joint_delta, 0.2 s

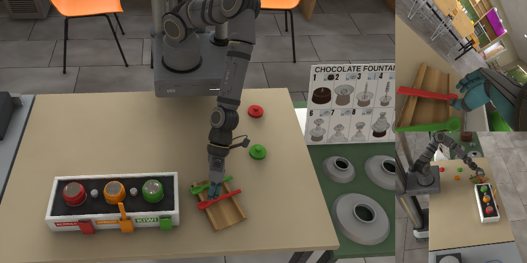R joints -51 51 -43 107 -1 -1 44, 563 69 70, 10 -11 -99, 97 -23 12, 25, tips 13 21 105, 18 58 106, 4 58 106. Torso joints 587. Base. Camera 1082 -38 962, -64 7 -77, 7 100 2

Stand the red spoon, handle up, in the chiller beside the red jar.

R522484554489438498440499t500500500i500500500m500500500 B500500500
